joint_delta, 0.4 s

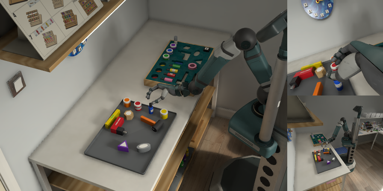R joints -41 20 132 -45 65, 470 408 98, 16 87 -47, 98 -10 16, 30, tips 15 24 124, 21 69 125, 4 70 125. Torso joints 470. Base. Camera -615 1258 1338, 60 -45 -66, -63 -77 -6

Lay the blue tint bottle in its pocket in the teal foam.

R497545505448500491t500504500i500495500m500496500 B500500500
